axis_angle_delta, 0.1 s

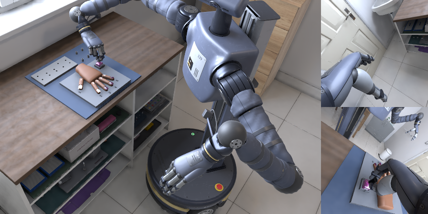R 455 -355 73, -3 19 -98, -45 87 19, 6, tips 15 36 125, 24 57 125, 7 57 126, -10 43 56, -22 42 51. L 350 458 232, 0 0 -100, -100 0 0, 96, tips 15 12 123, 21 -106 124, 4 -106 125, -13 -107 122, -28 -104 102. Base. Camera 622 866 1032, -27 -63 -73, -95 31 8

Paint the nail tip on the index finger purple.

right position: 0.0 0.0 0.9; gripper: 0.0; thumb: 0.1 1.0 -0.3; index: -0.1 -0.6 -0.2; middle: 0.0 -0.4 -0.2; ring: 0.0 0.0 0.0; little: 0.1 0.0 0.0
left position: 0.0 0.0 0.0
base: 0.0 0.0 0.0
